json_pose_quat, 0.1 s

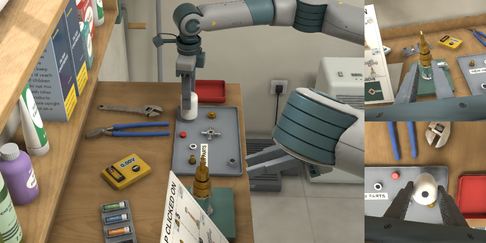R 776 -297 921, 0 0 -100, 0 -100 0, 51. L 566 43 1010, 90 14 -42, 16 -99 0, 26. Base. Camera 554 853 1775, 16 -76 -62, -98 -20 -1
{"right": {"position": [0.776, -0.297, 0.921], "rotation": [0.000, -1.000, 0.000, 0.000], "gripper": 0.051}, "left": {"position": [0.566, 0.043, 1.010], "rotation": [0.041, -0.840, -0.067, -0.536], "gripper": 0.026}, "base": [0.000, 0.000, 0.000]}

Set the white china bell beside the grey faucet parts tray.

{"right": {"position": [0.776, -0.297, 0.919], "gripper": 0.045}}
